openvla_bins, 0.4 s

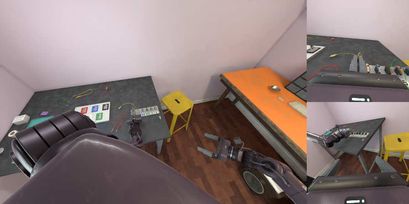R 296 235 604, -75 -17 64, 64 -44 63, 110. L -164 68 832, -21 -67 71, 98 -17 14, 4. Base. Camera 1537, 0 -62 -78

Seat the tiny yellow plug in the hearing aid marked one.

128 128 128 128 128 128 255 127 128 129 128 128 128 0 128 128 128
